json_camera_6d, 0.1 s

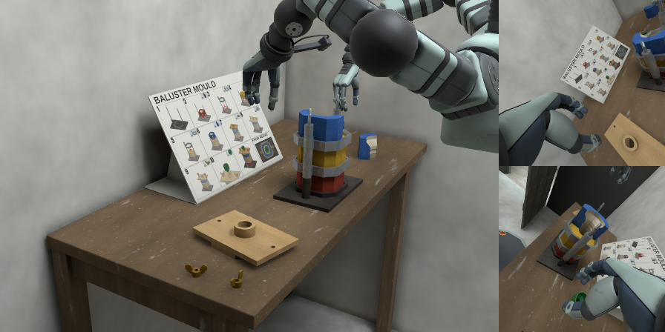R 293 -180 1592, 17 92 35, -74 35 -57, 41, tips 13 12 104, 20 66 105, 5 66 105, -8 34 55. L 27 -131 1104, -1 93 37, 61 30 -73, 40, tips 13 -13 105, 20 -66 106, 6 -66 106, -8 -34 55. Base. Camera 598, 0 -93 -36
{"right": {"position": [0.293, -0.180, 1.592], "rotation": [0.653, 0.165, -0.739, -0.739, 0.352, -0.574], "gripper": 0.041, "thumb": [0.013, 0.012, 0.104], "index": [0.020, 0.066, 0.105], "middle": [0.005, 0.066, 0.105], "ring": [-0.008, 0.034, 0.055]}, "left": {"position": [0.027, -0.131, 1.104], "rotation": [0.790, -0.216, 0.574, 0.613, 0.297, -0.732], "gripper": 0.040, "thumb": [0.013, -0.013, 0.105], "index": [0.020, -0.066, 0.106], "middle": [0.006, -0.066, 0.106], "ring": [-0.008, -0.034, 0.055]}, "base": [0.000, 0.000, 0.000]}

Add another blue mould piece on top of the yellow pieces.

{"right": {"position": [0.305, -0.148, 1.624], "rotation": [0.864, 0.112, -0.491, -0.491, 0.403, -0.772], "gripper": 0.042, "thumb": [0.013, 0.012, 0.104], "index": [0.020, 0.066, 0.105], "middle": [0.005, 0.067, 0.105], "ring": [-0.008, 0.034, 0.055]}, "left": {"position": [0.027, -0.132, 1.104], "rotation": [0.790, -0.217, 0.573, 0.613, 0.297, -0.732], "gripper": 0.040, "thumb": [0.013, -0.013, 0.105], "index": [0.020, -0.066, 0.106], "middle": [0.006, -0.066, 0.106], "ring": [-0.008, -0.034, 0.055]}, "base": [0.000, 0.000, 0.000]}
